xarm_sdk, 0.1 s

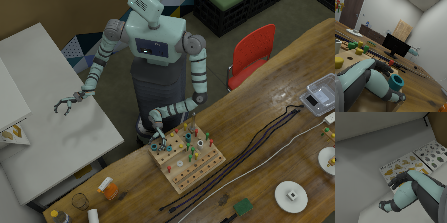R 525 -429 269, 97 -4 -23, -1 -99 15, 42, tips 13 12 104, 18 67 105, 3 67 105. L 535 118 104, 92 -30 -25, -30 -95 1, 56, tips 13 -5 105, 18 -74 106, 3 -73 105. Base. Camera 1228 421 1809, -48 -15 -87, -25 97 -3
right.set_servo_cartesian([525.4, -429.0, 269.1, 146.2, -74.3, 32.5])
right.set_gripper_position(444)
right.move_thumb(12.8, 12.1, 104.3)
right.move_index(17.5, 66.5, 105.1)
right.move_middle(3.5, 67.2, 104.8)
left.set_servo_cartesian([535.3, 117.5, 103.6, 177.3, -75.4, -15.0])
left.set_gripper_position(591)
left.move_thumb(12.7, -4.8, 104.8)
left.move_index(17.9, -73.5, 105.6)
left.move_middle(3.4, -73.3, 105.4)
base.move(0.0, 0.0, 0.0)

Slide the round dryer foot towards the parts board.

right.set_servo_cartesian([525.5, -428.9, 269.2, 146.3, -74.3, 32.4])
right.set_gripper_position(447)
right.move_index(17.5, 66.3, 105.0)
right.move_middle(3.4, 67.0, 104.7)
left.set_servo_cartesian([514.2, 124.5, 115.1, 177.3, -75.4, -15.0])
left.set_gripper_position(594)
left.move_thumb(12.7, -4.7, 104.7)
left.move_index(17.9, -73.8, 105.6)
left.move_middle(3.4, -73.5, 105.4)
